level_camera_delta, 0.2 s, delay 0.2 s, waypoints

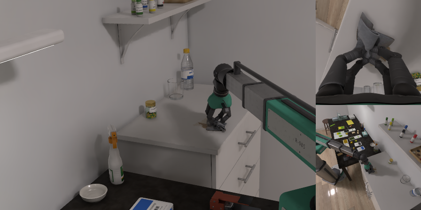R 205 697 1671, -8 94 34, -98 0 -22, 1, tips 18 -7 144, 18 10 144, -18 7 148, -18 -6 148. Camera 1579, -2 34 94, 100 6 0

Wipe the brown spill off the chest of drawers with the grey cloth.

R430500518500492500499t500526484i500463474m500454463r500545463
